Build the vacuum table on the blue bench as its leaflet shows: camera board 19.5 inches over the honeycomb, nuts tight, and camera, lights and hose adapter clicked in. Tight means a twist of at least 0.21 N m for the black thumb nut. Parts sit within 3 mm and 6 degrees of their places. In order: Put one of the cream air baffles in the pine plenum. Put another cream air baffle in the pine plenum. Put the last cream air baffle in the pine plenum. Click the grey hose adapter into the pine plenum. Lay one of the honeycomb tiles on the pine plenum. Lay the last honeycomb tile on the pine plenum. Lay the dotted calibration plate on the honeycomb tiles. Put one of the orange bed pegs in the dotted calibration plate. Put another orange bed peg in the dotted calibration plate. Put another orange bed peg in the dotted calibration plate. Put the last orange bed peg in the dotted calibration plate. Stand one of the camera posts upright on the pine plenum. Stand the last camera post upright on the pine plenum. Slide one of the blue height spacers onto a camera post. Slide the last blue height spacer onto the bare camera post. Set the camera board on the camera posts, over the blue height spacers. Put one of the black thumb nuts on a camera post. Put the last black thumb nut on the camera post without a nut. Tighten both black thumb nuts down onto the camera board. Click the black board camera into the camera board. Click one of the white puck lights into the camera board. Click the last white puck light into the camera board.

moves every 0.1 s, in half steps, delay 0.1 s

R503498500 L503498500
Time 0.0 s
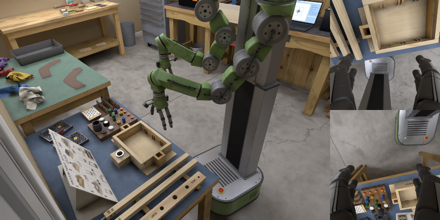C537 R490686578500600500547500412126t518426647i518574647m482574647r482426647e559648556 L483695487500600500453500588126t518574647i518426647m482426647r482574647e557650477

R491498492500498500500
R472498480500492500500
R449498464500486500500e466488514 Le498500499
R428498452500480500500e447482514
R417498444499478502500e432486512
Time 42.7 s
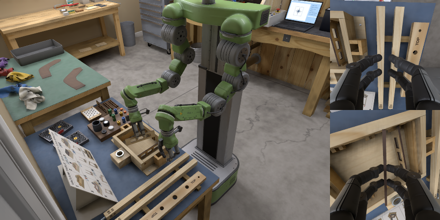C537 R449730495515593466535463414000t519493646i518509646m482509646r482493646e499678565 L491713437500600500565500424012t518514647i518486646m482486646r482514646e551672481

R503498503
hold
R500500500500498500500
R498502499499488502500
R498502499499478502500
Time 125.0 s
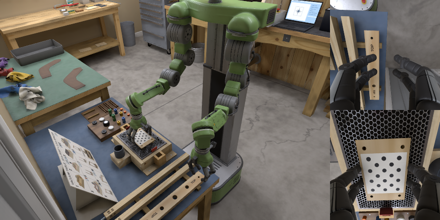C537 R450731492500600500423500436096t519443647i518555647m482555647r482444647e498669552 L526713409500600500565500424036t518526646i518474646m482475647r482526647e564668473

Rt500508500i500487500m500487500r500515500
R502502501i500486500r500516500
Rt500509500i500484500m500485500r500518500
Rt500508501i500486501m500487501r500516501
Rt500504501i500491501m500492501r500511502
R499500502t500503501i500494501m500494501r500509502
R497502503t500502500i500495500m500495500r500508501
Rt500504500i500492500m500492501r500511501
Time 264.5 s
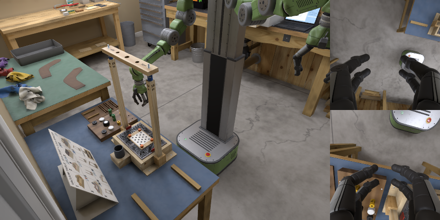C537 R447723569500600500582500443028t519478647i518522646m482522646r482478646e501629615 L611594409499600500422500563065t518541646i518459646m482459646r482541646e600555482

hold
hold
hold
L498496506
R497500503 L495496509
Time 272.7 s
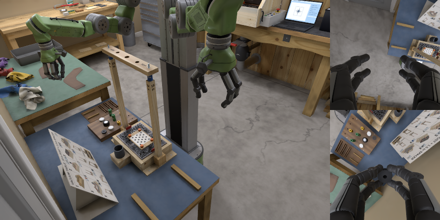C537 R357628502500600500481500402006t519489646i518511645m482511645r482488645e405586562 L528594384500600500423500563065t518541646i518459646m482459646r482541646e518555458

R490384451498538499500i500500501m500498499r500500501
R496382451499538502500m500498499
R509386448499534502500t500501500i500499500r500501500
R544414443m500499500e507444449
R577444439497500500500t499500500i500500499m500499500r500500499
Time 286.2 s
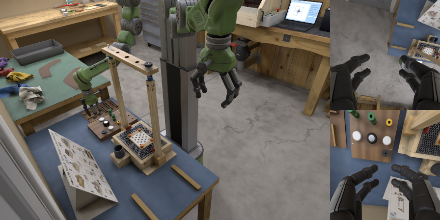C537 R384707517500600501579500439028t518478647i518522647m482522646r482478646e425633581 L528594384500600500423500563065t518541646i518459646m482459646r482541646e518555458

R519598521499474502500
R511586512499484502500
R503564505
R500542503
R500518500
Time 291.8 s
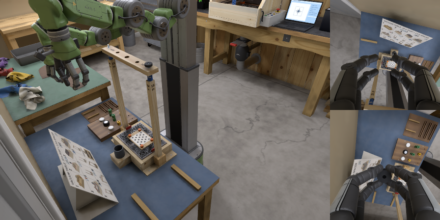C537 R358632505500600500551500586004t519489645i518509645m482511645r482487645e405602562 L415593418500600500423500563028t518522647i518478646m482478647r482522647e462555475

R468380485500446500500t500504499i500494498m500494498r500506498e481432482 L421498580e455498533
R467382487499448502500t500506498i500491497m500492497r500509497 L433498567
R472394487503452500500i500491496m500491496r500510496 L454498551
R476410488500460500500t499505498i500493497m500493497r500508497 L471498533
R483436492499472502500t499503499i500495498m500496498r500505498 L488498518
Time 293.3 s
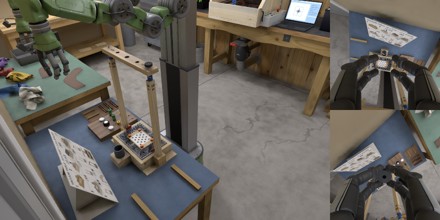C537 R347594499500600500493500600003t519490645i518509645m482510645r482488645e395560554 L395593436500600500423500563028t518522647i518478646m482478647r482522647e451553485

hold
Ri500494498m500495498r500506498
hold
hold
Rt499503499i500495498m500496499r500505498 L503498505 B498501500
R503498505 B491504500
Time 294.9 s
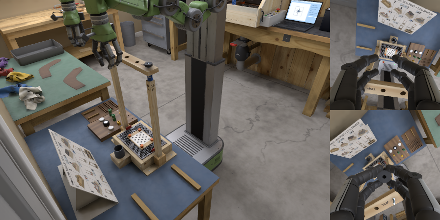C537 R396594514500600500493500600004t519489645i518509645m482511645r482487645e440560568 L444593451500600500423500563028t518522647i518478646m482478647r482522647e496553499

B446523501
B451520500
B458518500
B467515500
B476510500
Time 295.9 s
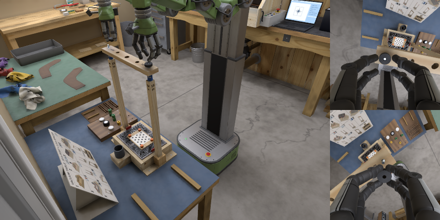C537 R428595524500600500493500600004t519489645i518509645m482511645r482487645e476560579 L476594461500600500423500563028t518522647i518478646m482478647r482522647e533553510

hold
hold
hold
hold
hold
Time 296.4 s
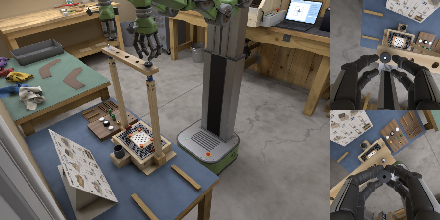C537 R430594524500600500493500600004t519489645i518509645m482511645r482487645e477560579 L477593461500600500423500563028t518522647i518478646m482478647r482522647e533553510

hold
R487506500
R478510498
R477512500
R482510501
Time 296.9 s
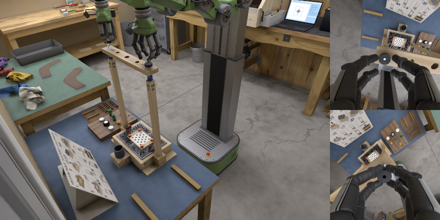C537 R425596523500600500493500600004t519489645i518509645m482511645r482487645e475560578 L477593461500600500423500563028t518522647i518478646m482478647r482522647e533553510

R490504502
R497500503
hold
R505498504
hold
hold
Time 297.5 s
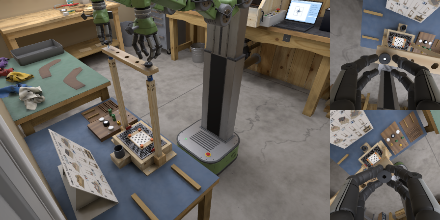C537 R423597523500600500493500600004t519489645i518509645m482511645r482487645e472562577 L477593461500600500423500563028t518522647i518478646m482478647r482522647e533553510

R506498505
hold
hold
hold
R506500505
hold
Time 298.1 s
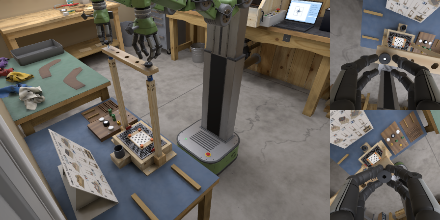C537 R423597523500600500493500600004t519489645i518509645m482511645r482487645e472562577 L477593461500600500423500563028t518522647i518478646m482478647r482522647e533553510

R506502505
R505504507
hold
R503502505
R503504505
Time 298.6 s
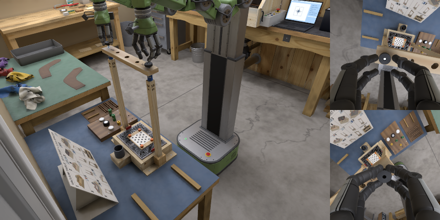C537 R423598523500600500493500600004t519489645i518509645m482511645r482487645e473563577 L477593461500600500423500563028t518522647i518478646m482478647r482522647e533553510

R503506505
hold
hold
hold
R505504504 L502510501t500499500i500501500m500501500r500499500
R505508504 L498522499
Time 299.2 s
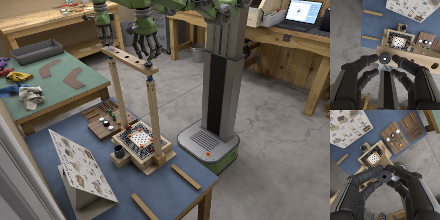C537 R423599523500600500493500600004t519489645i518509645m482511645r482487645e473564577 L477593461500600500423500563028t518522647i518478646m482478647r482522647e533553510

R503510503 L499528502
R502508504 L500526503
L502522504
L503518503e495526496
L505510504
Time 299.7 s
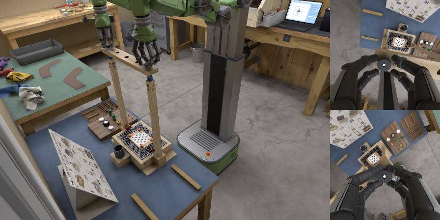C537 R423601523500600500493500600004t519490645i518509645m482511645r482487645e473566577 L476600461500600500423500563026t518521647i518479646m482479647r482521647e532558510

hold
hold
Ri500495498m500496498r500505498
Lt500497500i500502500m500503500r500497500
R505500504 Lt500495500i500504500m500505500r500495500
R504500501t500503499 L505496504i500504500m500505500
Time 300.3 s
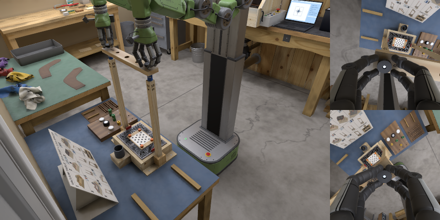C537 R423601523500600500493500600003t519490645i518509645m482510645r482488645e473566577 L476601461500600500423500563025t518520647i518479646m482479647r482520647e532560510

Rt500504499i500494498m500495498r500506498 Lt500495500i500504500m500505500r500495500
Rm500494498 Li500504500m500504500r500496500
R503500505500502500500 L503498503500502500500t500497499i500505499m500505498r500495499
R503500505500506500500t499502499i500495498m500496499r500505499 L502498504500506500500t500489496i500516494m500517493r500484494
R503500505500522500500t499501499i500497499m500498499r500503499 L502498504500522500500t500488495i500518493m500519492r500482492
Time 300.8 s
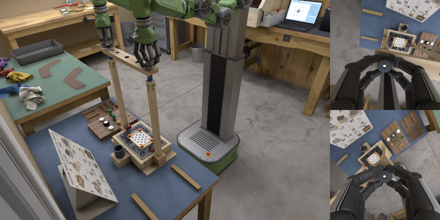C537 R423601523500600500493500600003t519490645i518509645m482510645r482488645e473566577 L476601461500600500423500564013t518514646i518485646m482486647r482514646e532560510

R505500504500546500500t499500500i500499500m500499500r500501500 L502498504500546500500t500492497i500512495m500512495r500488495
R503500503500576500500t499500500m500500501r500499500 L503498505499576502500t500495498i500508497m500508497r500492497
R503500503500600500500i500498499m500498500r500501500 L503498505499600502500t499497499i500505498m500505498r500495498e491528492
R503500505500610500500t500501500m500497499e500484503 L502498504500610500500t499498499i500504498m500504498r500497498
R503502505500612500500e498498499 L502498504500610500500t499499499i500503499m500502499r500498499e492506494
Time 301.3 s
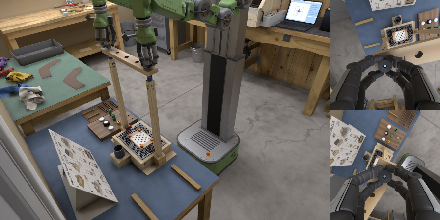C537 R423601523500600500546500589004t519489646i518509645m482512646r482487645e473562578 L476601461500600500468500595006t519510645i518488645m482491645r482510645e532564509

R502502504500612500500i500499499m500498499e497504497 L502498504500612500500t499500500i500501500m500501500r500499500e497496497
R503500503500612500500t499501500m500500499r500501500e497504497 L505498504500612500500i500502499e497496497
R505500504500614500500t499500500i500501500m500501500r500500499e497504497 L503498505500612500500t500497499i500505498m500505498r500495498e497498497
R503500505500612500500e497502497 L503498505500612500500m500505498e497500497
R502500504500612500500i500499500m500499500e496500499 L502498504500612500500t500498499i500504499m500504499r500496499e495500496
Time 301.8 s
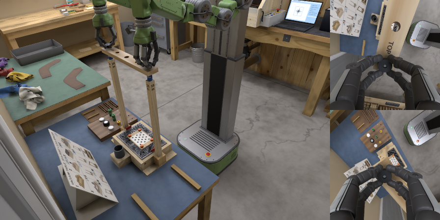C537 R424601523500600500600500502005t519489646i518509645m482512645r482487645e474562578 L476601461500600500567500574008t519512646i518488645m482490645r482511646e531565509

R502500504500612500500t500503499i500496499m500495499r500503500e497500497 L503498503500612500500i500503499m500502499r500497499e495500496
R502500504500612500500t500505498i500493497m500492497r500506498e497502497 L503498503500612500500r500498499e497500497
R503500505500612500500i500493497m500492497r500507498e498502499 L503498505500614500500t499499499i500502499m500501499r500498499e497500497
R503500505499614502500i500493498e497500500 L503498505500614500500e497502497
R502500504497614500500t499503499i500495499m500495499r500505499e497500500 L503498505500612500500i500503499m500502499r500497499e497502497
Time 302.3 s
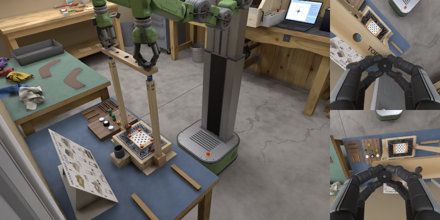C537 R424602523500600500551500414003t519490645i518509645m482510645r482488645e474562578 L476601461500600500597500477008t519512646i518488646m482490645r482511645e531565509

R502500504498612499500i500496499m500496499r500504499e494502498 L505498504500612500500t500496499i500506498m500506498r500494498e497498497
R503500505500612500500t499502499i500497499m500497499r500503499e495502496 L503498503500612500500t500493498i500510496m500510496r500490496e497500497
R505502504500612500500t500501500i500499500m500498500r500501500e497504497 L502498504500612500500t500492497i500511495m500511495r500489495e497500497
R503502503498612499500m500499500e497502497 L503498505499612502500t499494497i500509496m500508496r500491496e497502497
R502500504498612499500t499500500i500500501r500499500e495502496 L503498505499612502500t499497499i500506498m500505498r500494498e498502499
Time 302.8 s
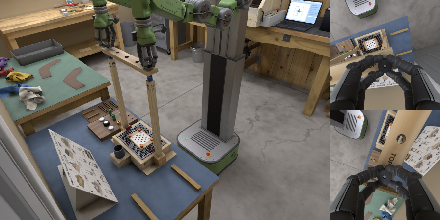C537 R424602523500600500449500414004t519489645i518509645m482511645r482488645e474562578 L476601461500600501527501404006t519510645i518489645m482491645r482510645e531564509

R503502505500612500500t499500500i500501500m500500499r500499500e495504496 L502498504500614500500t499499500i500503499m500502499r500497499e495500496
R503502505500612500500e497504497 L502498504500614500500e495500496
R503502503500612500500m500501500r500499501e497502497 L503498503500612500500t499499499i500502499m500502499r500498499e497500497
R503502503500614500500e497504497 L503498503499612502500t499500500i500501500m500501500r500499500e497502497
R505500504500612500500t500501500i500499500m500498500r500501500e498500499 L503498505499612502500i500501500m500499500r500501500e497504497
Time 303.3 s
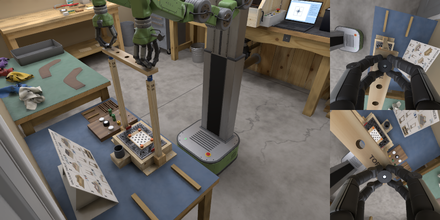C537 R423602523500600500400500503005t519489646i518510645m482512645r482487645e474561578 L476601461500600501428501430007t519511646i518488645m482490645r482511645e531564509

R503500505500612500500i500498499m500496499r500502499e498496499 L503498505500612500500i500502499m500502499r500498499
R502500504500606500500i500498500m500497499 L502500504500604500500t500498499i500503499
R502500504499566502500i500499501r500501500 L503498503500566500500t500499499i500502499
R505500504499522502500i500500501m500499500 L505498504i500502499
R505500504i500501500r499500500 Lt499498499i500504499m500504499r500496499
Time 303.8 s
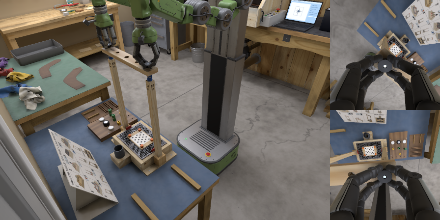C537 R423602523500600500442500582005t519489646i518509646m482512646r482486646e474559578 L476601460500600500401500514008t519511646i518488645m482490645r482511645e531566508

Rt499500500 Lt499495498i500507497m500507497r500493497
Rt500499500m500499500 Li500508497m500508497r500492497
Rt500499500m500499500 Lt500498499i500504498m500503498r500496498
R502500504500496500500m500501500 L502498504499498502500t500505501i500496501m500495501r500505501
R502498504500488500500t500499500i500501501r500499500 L503498505499490502500t500509501i500491501m500489501r500510501
R505496504500474500500t500498500i500502501m500503500r500497500e492508494 L503498505500474500500t499510502i500491502m500488502r500511502
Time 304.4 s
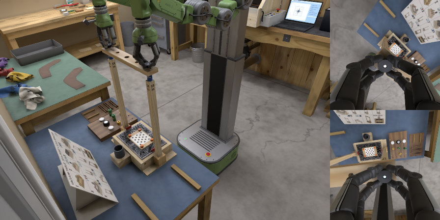C537 R423602523500600500442500582006t519488646i518510646m482512646r482486646e474559579 L476602460500600500401500515008t519512645i518488645m482490645r482511645e531567508

R505496504500440500500t500497500i500503500m500503500r500497500 L505498504501438498500t499507501i500491501m500489502
R502496504500404500500t500493500i500508500m500507500r500494500e489522491 L505498504500404500500i500496501m500495501
R502496504500388500500t500492500i500509500m500508500r500493500 L505498504500390500500t500501500i500499500m500499500r500501500
R503498505500386500500t500494500m500505500r500495500e494508495 L505498504500386500500m500501500e500482500
R505498504500386500500r500499500 L503496503500386500500t500499500e497490500
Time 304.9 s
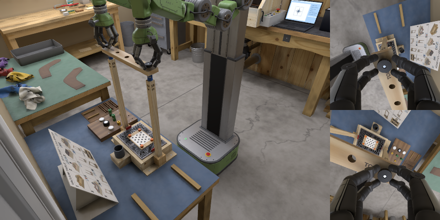C537 R423601522500600500408500539016t519483646i518515646m482517646r482482646e473563577 L476602461500600500408500460028t518522647i518478647m482478647r482521647e532563509

R503500505500386500500e495500496 L503498505500386500500m500501500e495500496
R503498505500386500500e498492499 L503500505500386500500e495502496
R503498505500386500500e497492497 L502498504500386500500e495502496
R505500504500386500500 L502500504500386500500e494500495
R505500504500386500500e495504496 L505500504500386500500e495500496
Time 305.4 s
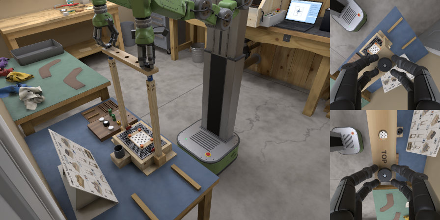C537 R423601523500600500430500429026t519479646i518521646m482521646r482479646e473563577 L476601461500600500503500400026t518521647i518478647m482479647r482521647e532562510

R502498504500386500500e497494497 L505498504500386500500e495500496
R502496504500386500500 L505496504500386500500e494500495
R503500505500386500500e495502496 L503500505500386500500e494500495
R505500504500386500500e498494499 L502500504500384500500e494500495
R503498505500386500500 L502498504500386500500e495498496
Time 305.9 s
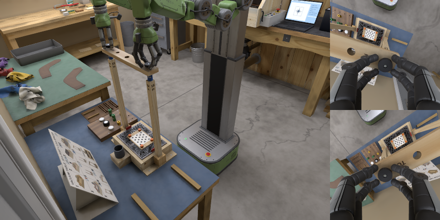C537 R423601522500600500530500405026t519479646i518521646m482521646r482479646e473564577 L476602461500600500590500456026t518521647i518478647m482479647r482521647e532562510

R503500505500384500500e497504497 L505500504500386500500e497500495
R505498504499384502500e497494497 L505496504500386500500e497500495
R505498504499386502500 L505498504500386500500e497498495
R503500505500386500500e497506495 L503500505500386500500e497500497
R503498505502386501500e497496497 L502498504499384502500e497500497
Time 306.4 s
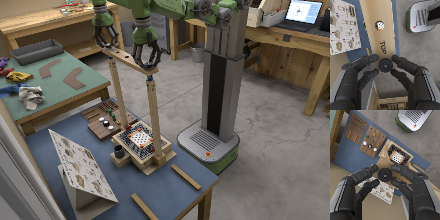C537 R424601522500600500599500483026t519479646i518521646m482521646r482479646e473564577 L476602461501600500580499559026t518521647i518478647m482479647r482521647e532561510

R503496505499386502500e500494497 L503498503499384502500e495504496
R505500504500386500500 L505500504500386500500e497502495
R503498503500386500500e495502496 L505498504500386500500e495500496
R503498503500386500500e497498497 L503498505500386500500e495502496
R503498505499386502500 L503498505500386500500e497496497
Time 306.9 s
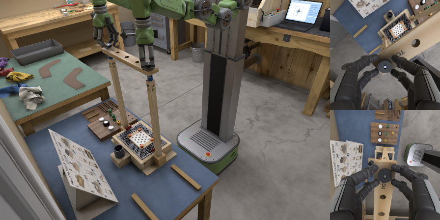C537 R423601522500600500561500579026t519479646i518521646m482521646r482479646e473564577 L476601461500600500484500599026t518521647i518478647m482479647r482521647e532561510

R503500505499392502500e495514496 L503498503500394500500e498492499
R503498505500434500500 L503496503500434500500
R503496505500478500500 L503498505500476500500
R503500505500496500500
hold
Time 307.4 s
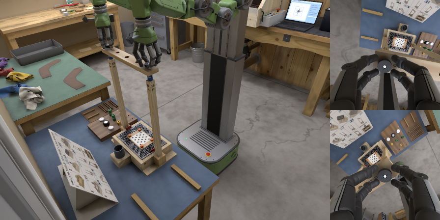C537 R423601523500600500492500600026t519479646i518521646m482521646r482479646e473565577 L476601461500600501422500563026t518521647i518478647m482479647r482521647e532560510

hold
R505498504t500502500i500498500m500499500r500501500 Lt500497500i500503500m500503500r500497500
Rt500504500i500495500m500496500r500504500 L505498504t500494500i500505500m500506500r500495500
R506498505500502500500 L505498504500502500500i500505500r500495500
R506498505t500504500i500495500 Lt500495500i500505500m500506500r500495500
R505498504500502500500t500504500i500496500m500496500r500504500 Lt500496498i500505498m500505498r500495498
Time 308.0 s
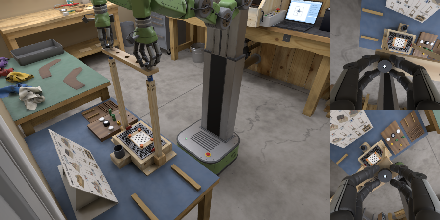C537 R424601523500600500492500600020t519482646i518517646m482518646r482482646e473565577 L476601461500600501423500563018t518516647i518482647m482483647r482517647e533560510

R503498503500506500500t500504500 L503498505499506502500t500489496i500516494m500516494r500484494
R503498505499522502500m500496501r500504501 L503500505499524502500t500498499i500502499m500503499r500498499
R503498505499544502500t500506498i500489496m500491497r500509497 L505498504500546500500t500495498i500507498m500508497r500493498
R505498504500576500500t500513494i500478490m500480491r500520491 L505498504500574500500t500491496i500513495m500514494r500487495e489516491
R505498504500600500500t500514493i500477488m500479489r500521489 L502498504500598500500t500489496i500515494m500516493r500485494
